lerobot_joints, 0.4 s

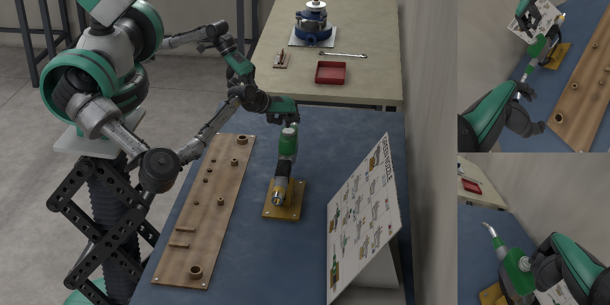R joints 57 23 -61 102 36 -57 32, 521 87 1025, 20 24 -95, 75 58 31, 0, tips 21 44 80, 17 50 125, 7 44 75, -10 40 66, -22 39 60. L joints -27 48 35 138 68 -78 -10, 334 317 1002, -1 3 -100, -88 48 2, 52, tips 15 -13 124, 24 -81 125, 6 -81 125, -10 -40 66, -21 -39 60. Torso joints 328. Base. Camera 730 -1569 1969, -19 83 -53, 98 21 -3
{"right_j1.pos": 56.7, "right_j2.pos": 23.3, "right_j3.pos": -61.4, "right_j4.pos": 102.0, "right_j5.pos": 35.6, "right_j6.pos": -56.7, "right_j7.pos": 32.3, "right_grip.pos": 0, "right_thumb_x.pos": 20.8, "right_thumb_y.pos": 43.9, "right_thumb_z.pos": 80.3, "right_index_x.pos": 16.9, "right_index_y.pos": 49.8, "right_index_z.pos": 125.0, "right_middle_x.pos": 6.6, "right_middle_y.pos": 43.7, "right_middle_z.pos": 74.5, "right_ring_x.pos": -9.6, "right_ring_y.pos": 39.9, "right_ring_z.pos": 66.4, "right_little_x.pos": -21.8, "right_little_y.pos": 38.7, "right_little_z.pos": 59.5, "left_j1.pos": -27.5, "left_j2.pos": 47.8, "left_j3.pos": 35.1, "left_j4.pos": 138.3, "left_j5.pos": 67.7, "left_j6.pos": -78.2, "left_j7.pos": -9.6, "left_grip.pos": 55, "left_thumb_x.pos": 15.3, "left_thumb_y.pos": -13.4, "left_thumb_z.pos": 124.0, "left_index_x.pos": 23.6, "left_index_y.pos": -80.5, "left_index_z.pos": 125.2, "left_middle_x.pos": 6.1, "left_middle_y.pos": -80.8, "left_middle_z.pos": 124.7, "left_ring_x.pos": -9.9, "left_ring_y.pos": -39.8, "left_ring_z.pos": 65.8, "left_little_x.pos": -21.3, "left_little_y.pos": -39.0, "left_little_z.pos": 59.6, "t1.pos": 327.6, "forward.pos": 0.0, "left.pos": 0.0, "turn_left.pos": 0.0}

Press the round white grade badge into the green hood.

{"right_j1.pos": 58.2, "right_j2.pos": 30.8, "right_j3.pos": -58.2, "right_j4.pos": 111.1, "right_j5.pos": 43.1, "right_j6.pos": -66.2, "right_j7.pos": 31.8, "right_grip.pos": 0, "right_thumb_x.pos": 20.8, "right_thumb_y.pos": 43.7, "right_thumb_z.pos": 79.9, "right_index_x.pos": 16.8, "right_index_y.pos": 48.2, "right_index_z.pos": 124.2, "right_middle_x.pos": 6.6, "right_middle_y.pos": 43.7, "right_middle_z.pos": 74.4, "right_ring_x.pos": -9.8, "right_ring_y.pos": 39.6, "right_ring_z.pos": 67.0, "right_little_x.pos": -22.4, "right_little_y.pos": 38.8, "right_little_z.pos": 60.4, "left_j1.pos": -27.4, "left_j2.pos": 48.0, "left_j3.pos": 34.8, "left_j4.pos": 138.1, "left_j5.pos": 67.6, "left_j6.pos": -78.1, "left_j7.pos": -9.5, "left_grip.pos": 55, "left_thumb_x.pos": 15.3, "left_thumb_y.pos": -13.6, "left_thumb_z.pos": 124.0, "left_index_x.pos": 23.6, "left_index_y.pos": -80.4, "left_index_z.pos": 125.2, "left_middle_x.pos": 6.1, "left_middle_y.pos": -80.7, "left_middle_z.pos": 124.7, "left_ring_x.pos": -9.9, "left_ring_y.pos": -39.9, "left_ring_z.pos": 65.8, "left_little_x.pos": -21.1, "left_little_y.pos": -38.9, "left_little_z.pos": 59.7, "t1.pos": 328.2, "forward.pos": 0.0, "left.pos": 0.0, "turn_left.pos": 0.0}
